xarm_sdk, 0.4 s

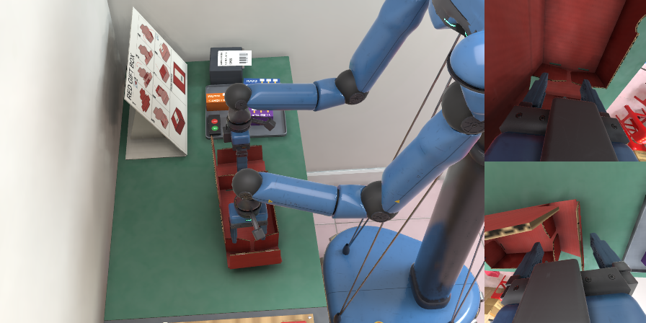R 528 -126 90, 2 14 -99, 7 -99 -14, 94. L 520 134 81, 1 0 -100, -100 -6 -1, 66. Base. Camera 549 1071 1529, -1 -64 -77, -100 5 -3
right.set_servo_cartesian([528.4, -125.5, 90.3, -171.8, -1.5, 3.9])
right.set_gripper_position(850)
left.set_servo_cartesian([519.9, 133.8, 80.5, -179.4, 0.2, -86.3])
left.set_gripper_position(597)
base.move(0.0, 0.0, 0.0)

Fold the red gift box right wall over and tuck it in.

right.set_servo_cartesian([530.1, -120.6, 46.3, -171.9, 0.0, 3.6])
left.set_servo_cartesian([519.3, 134.3, 69.2, -180.6, 0.2, -86.5])
left.set_gripper_position(600)
base.move(0.0, 0.2, 0.0)
